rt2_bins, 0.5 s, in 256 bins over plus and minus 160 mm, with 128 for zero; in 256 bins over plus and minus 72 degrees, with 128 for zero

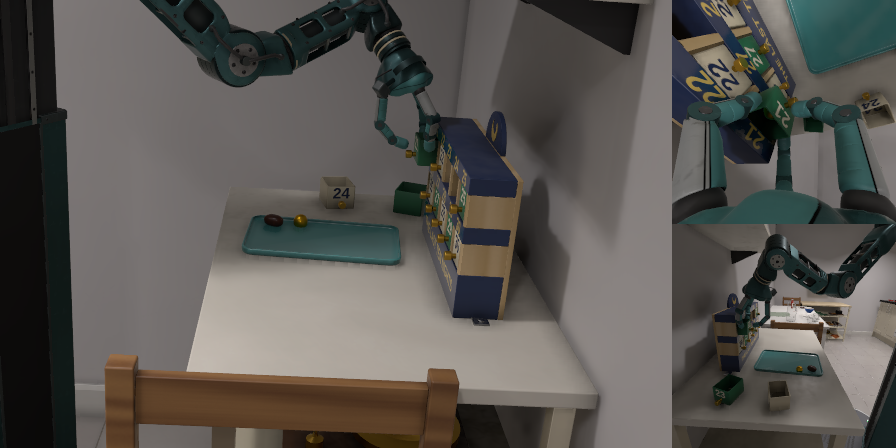R 432 438 182, 24 14 -96, -87 47 -14, 47, tips 0 -38 152, 16 10 147, -34 19 152. Base. Camera 1025 -971 583, -43 83 -35, 87 48 7

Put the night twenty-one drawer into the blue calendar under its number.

0 128 128 128 128 128 128 170 128 116 131 129 129 128 112 135 133 128 128 128
